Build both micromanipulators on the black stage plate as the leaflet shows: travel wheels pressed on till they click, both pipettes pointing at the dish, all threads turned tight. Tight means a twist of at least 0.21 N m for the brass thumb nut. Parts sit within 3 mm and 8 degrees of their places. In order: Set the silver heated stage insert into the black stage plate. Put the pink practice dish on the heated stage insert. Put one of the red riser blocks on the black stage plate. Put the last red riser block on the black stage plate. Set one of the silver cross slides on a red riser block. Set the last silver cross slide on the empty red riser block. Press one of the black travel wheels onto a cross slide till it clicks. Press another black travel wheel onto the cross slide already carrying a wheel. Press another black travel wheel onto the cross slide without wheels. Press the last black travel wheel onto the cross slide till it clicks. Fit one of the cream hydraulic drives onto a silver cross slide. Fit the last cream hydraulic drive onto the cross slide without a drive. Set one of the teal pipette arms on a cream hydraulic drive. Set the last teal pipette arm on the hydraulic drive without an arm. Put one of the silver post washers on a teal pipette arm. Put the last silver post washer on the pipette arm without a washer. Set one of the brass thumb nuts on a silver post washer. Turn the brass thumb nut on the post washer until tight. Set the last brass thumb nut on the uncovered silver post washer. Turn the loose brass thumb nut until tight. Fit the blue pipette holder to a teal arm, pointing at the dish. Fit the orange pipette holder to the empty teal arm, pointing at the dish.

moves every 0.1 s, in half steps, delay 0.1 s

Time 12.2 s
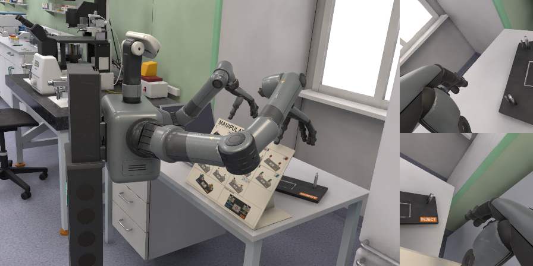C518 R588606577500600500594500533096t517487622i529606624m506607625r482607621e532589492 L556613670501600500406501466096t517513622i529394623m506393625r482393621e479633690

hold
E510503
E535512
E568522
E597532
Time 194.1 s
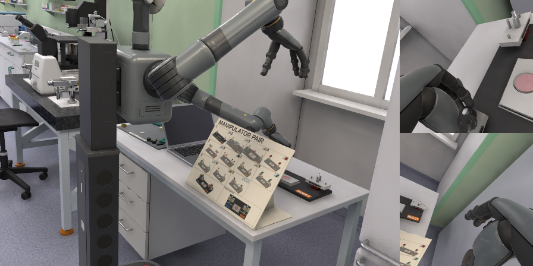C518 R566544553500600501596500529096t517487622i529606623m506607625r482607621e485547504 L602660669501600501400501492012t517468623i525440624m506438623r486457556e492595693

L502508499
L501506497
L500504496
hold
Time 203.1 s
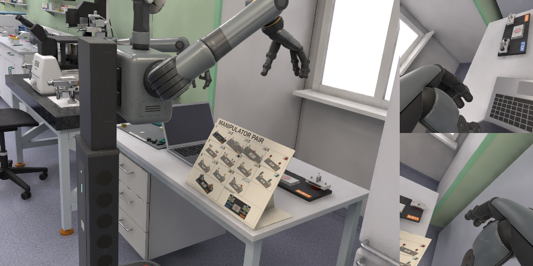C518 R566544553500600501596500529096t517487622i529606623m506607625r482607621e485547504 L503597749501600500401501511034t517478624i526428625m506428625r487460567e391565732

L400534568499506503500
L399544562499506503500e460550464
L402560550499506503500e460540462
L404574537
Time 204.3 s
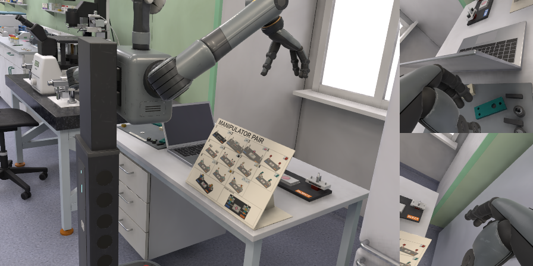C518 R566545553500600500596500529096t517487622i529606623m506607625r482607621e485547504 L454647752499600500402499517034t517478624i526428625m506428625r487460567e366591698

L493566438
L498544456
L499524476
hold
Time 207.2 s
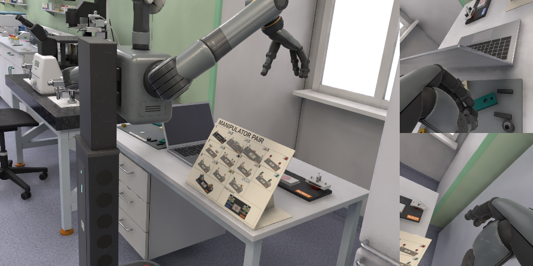C518 R566544553500600500596500529096t517487622i529606623m506607625r482607621e485547504 L452636759500600501401500510013t517468623i525439625m506439624r487458557e366588701

L564408546498468501500t502479493i499512496m500510496r500499499
L582416537500466500500t503478492i499513496m500510495
L593424529500466500500m500511495
L597436518500470500500
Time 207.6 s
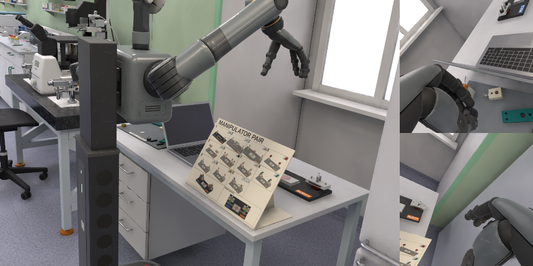C518 R566545553500600500596500529096t517487622i529606623m506607625r482607621e485547504 L466619767500600500401500489013t517468623i525439625m506439624r486458556e374582715

L592448509502476499500m500510495e543452559
L572462504502482499500e539460545
L547478501502490499500t502479493m500510496e528474529
L524490499
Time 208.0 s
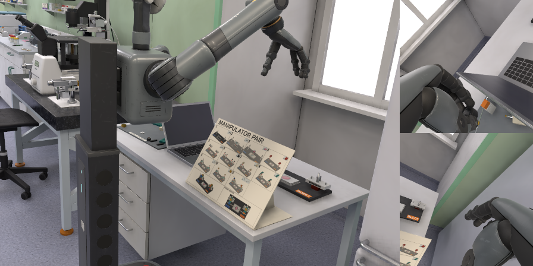C518 R567545553500600500596500529096t517487622i529606623m506607625r482607621e485547504 L485609769499600500404499472013t517468623i525439625m506439624r486458556e382573725

hold
L500500500t503480493i499512496m500509496
Li499511496
L500502500500498500500t503481494
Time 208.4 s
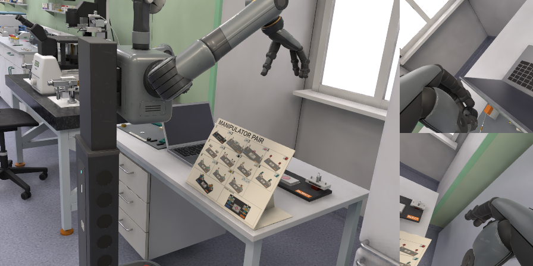C518 R566544553500600500596500529096t517487622i529606623m506607625r482607621e485546504 L486608769500600500404500472013t517468623i525439625m506439624r486458556e382573725

B500500495
L500500500 B500500487
B500500475
R499500498 L502498499 B500500464
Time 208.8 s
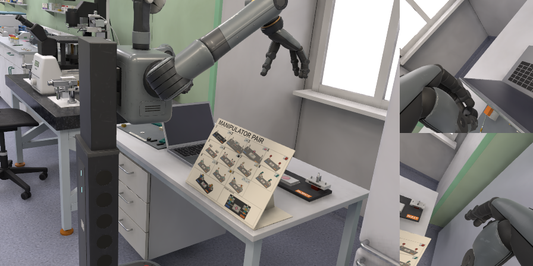C518 R565544551500600500596500527096t517487622i529606623m506607625r482607621e481546502 L489608768500600500404500473013t517469623i525439625m506439624r486458556e386573727

R500500496 L503500496500502500500 B500500454
B500500447
L502498499 B500500440
B500500433
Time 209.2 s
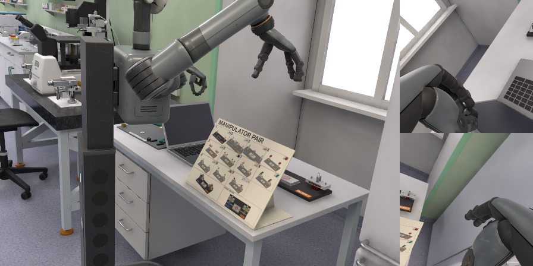C518 R555545533500600500599500513096t517487622i529606623m506607625r482607621e463547497 L511608759500600500401500488013t517469623i525439625m506439624r486458556e405573734

L500500500 B500500427
R499500498 B500500423
B500500421
B500500420
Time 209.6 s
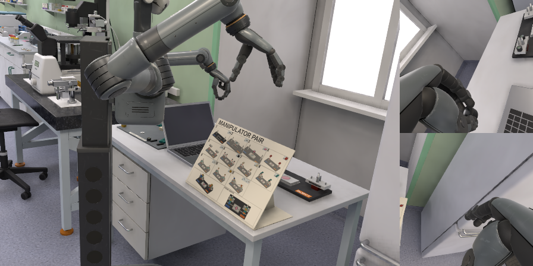C518 R535545509500600500600500491096t517487622i529606623m506607625r482607621e437547494 L542608739500600500401500510013t517469623i525439625m506439624r486458556e433573739

L500500500 B500500419
B500500420
B500500423
B500500428
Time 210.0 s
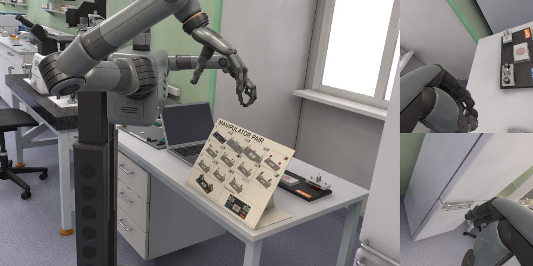C518 R507545490500600500595500468096t517487622i529606623m506607625r482607621e409547498 L569608711500600500406500534013t517469623i525439625m506439624r486458556e463573737

B500500433
B500500440
B500500448
L499500502 B500500457
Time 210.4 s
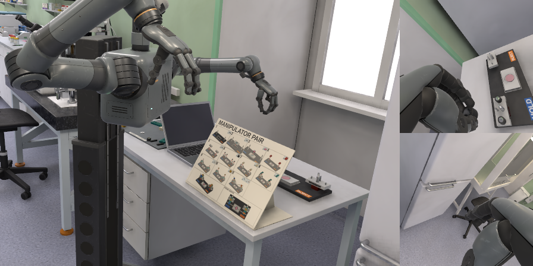C518 R480545478500600500586500449096t517487622i529606623m506607625r482607621e388547506 L587608681500600500415500553013t517469623i525439625m506439624r486458556e485573730

R501500502 B500500466
L500500502 B500500476
R502500500 L500500502 B500500487
R504500501 L499500504
